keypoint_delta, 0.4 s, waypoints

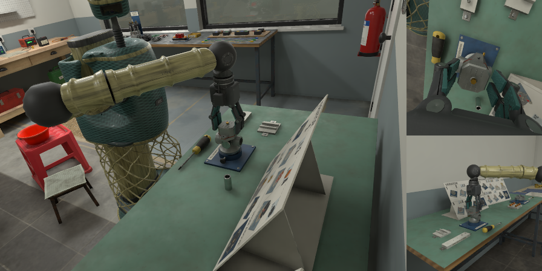R 24 448 797, 0 100 0, 87 0 -49, 70. Camera 574, -7 51 86, 99 13 0

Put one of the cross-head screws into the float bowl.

R500477502
